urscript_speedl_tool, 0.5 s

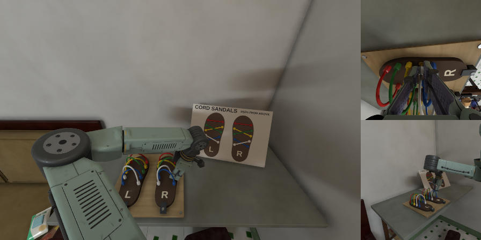R -23 547 385, -33 94 7, -13 3 -99, 12. Base. Camera 608, 0 54 84, 100 0 0

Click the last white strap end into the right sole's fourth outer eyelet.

speedl(in_tool([0.019, 0.000, -0.004, 0.00, 0.00, 0.00]), a=5)
rq_move(255)
set_base([0.000, 0.000, 0.000])
